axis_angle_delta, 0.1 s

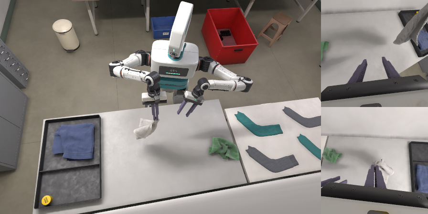R 542 -97 416, 41 13 -90, 15 -99 -7, 4. L 424 88 261, 40 -33 -86, -3 -94 35, 58. Base. Camera 987 -107 1429, -45 3 -89, -7 100 7

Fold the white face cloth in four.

right position: 0.0 0.0 0.0; rotation: -0.36 -0.29 0.89 0.1; gripper: 0.0
left position: 0.0 0.0 0.0; rotation: -0.03 0.90 -0.44 0.1; gripper: 6.1
